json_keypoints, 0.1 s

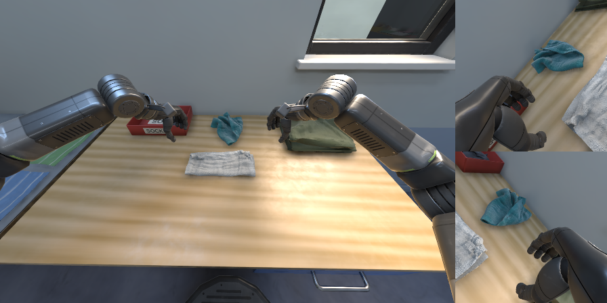R 589 -160 933, 9 3 -100, 93 35 9, 52, tips 15 14 124, 21 80 125, 4 80 125, -12 80 122, -28 82 109. L 587 188 934, 9 -3 -100, -94 33 -9, 52, tips 15 -13 124, 21 -80 125, 4 -81 125, -13 -81 122, -28 -83 109. Base. Head 1 36. Camera 159 3 1270, 70 1 -71, 2 -100 0
{"right": {"points": [578.7, -163.9, 1052.9, 555.5, -172.8, 930.2, 622.6, -147.9, 936.7], "thumb": [14.7, 13.6, 124.2], "index": [21.1, 80.4, 125.3], "middle": [3.8, 80.4, 125.1], "ring": [-12.4, 80.5, 121.8], "little": [-27.7, 82.4, 109.2]}, "left": {"points": [576.7, 191.6, 1053.0, 553.5, 199.9, 930.2, 621.1, 175.8, 936.9], "thumb": [15.2, -13.4, 123.9], "index": [21.2, -80.2, 125.3], "middle": [4.3, -80.7, 125.2], "ring": [-12.6, -80.7, 121.9], "little": [-27.7, -83.1, 109.2]}, "base": [0.0, 0.0, 0.000], "head": [0.019, 0.629]}

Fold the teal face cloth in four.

{"right": {"points": [580.8, -164.8, 1051.5, 557.2, -173.4, 928.8, 624.6, -148.6, 935.3], "thumb": [14.7, 13.5, 124.2], "index": [21.1, 80.6, 125.4], "middle": [3.9, 80.8, 125.0], "ring": [-12.4, 80.7, 121.8], "little": [-27.7, 82.1, 109.2]}, "left": {"points": [578.7, 190.5, 1051.6, 555.0, 199.2, 928.8, 623.0, 174.9, 935.3], "thumb": [15.2, -13.2, 123.9], "index": [21.2, -80.7, 125.3], "middle": [4.3, -80.8, 125.2], "ring": [-12.6, -80.9, 121.9], "little": [-27.7, -83.2, 109.1]}, "base": [4.5, -1.1, -0.085]}
